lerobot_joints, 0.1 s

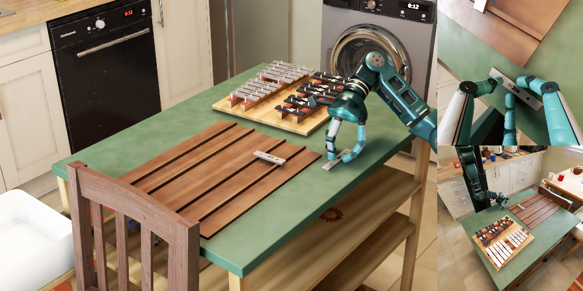R joints -26 0 127 68 -107 123, 251 253 20, -17 34 -93, 42 -82 -38, 30, tips 0 -23 153, 20 11 153, -20 12 152. Torso joints 623. Base. Camera -891 1003 802, 82 -31 -48, -38 -92 -5
{"j1.pos": -26.0, "j2.pos": 0.4, "j3.pos": 126.7, "j4.pos": 67.7, "j5.pos": -107.0, "j6.pos": 123.4, "grip.pos": 20, "thumb_x.pos": 0.0, "thumb_y.pos": -23.3, "thumb_z.pos": 152.5, "index_x.pos": 19.6, "index_y.pos": 11.3, "index_z.pos": 152.5, "middle_x.pos": -20.1, "middle_y.pos": 11.6, "middle_z.pos": 152.0, "t1.pos": 623.2, "forward.pos": 0.0, "left.pos": 0.0, "turn_left.pos": 0.0}

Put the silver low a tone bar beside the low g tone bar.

{"j1.pos": -26.1, "j2.pos": 0.4, "j3.pos": 126.6, "j4.pos": 67.7, "j5.pos": -106.9, "j6.pos": 123.3, "grip.pos": 15, "thumb_x.pos": 0.0, "thumb_y.pos": -18.3, "thumb_z.pos": 152.5, "index_x.pos": 15.6, "index_y.pos": 8.3, "index_z.pos": 152.5, "middle_x.pos": -17.1, "middle_y.pos": 9.6, "middle_z.pos": 152.0, "t1.pos": 623.1, "forward.pos": 0.0, "left.pos": 0.0, "turn_left.pos": 0.0}
